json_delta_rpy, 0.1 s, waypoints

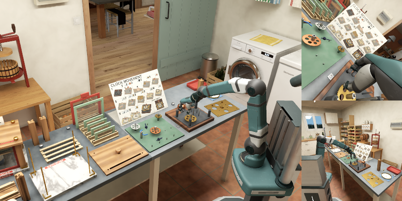R 404 -377 116, -2 -3 -100, 69 -72 1, 27, tips 15 26 125, 21 67 126, 4 68 125. Base. Camera 703 1196 1186, -4 -85 -53, -100 2 3

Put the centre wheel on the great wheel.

{"arm": {"position": {"x": 74.5, "y": 36.7, "z": -9.2}, "rotation": {"roll": 0.8, "pitch": -0.4, "yaw": 7.4}, "thumb": {"thumb_x": 0.1, "thumb_y": 0.5, "thumb_z": 0.1}, "index": {"index_x": 0.0, "index_y": -0.1, "index_z": 0.0}, "middle": {"middle_x": 0.0, "middle_y": 0.1, "middle_z": 0.0}}}
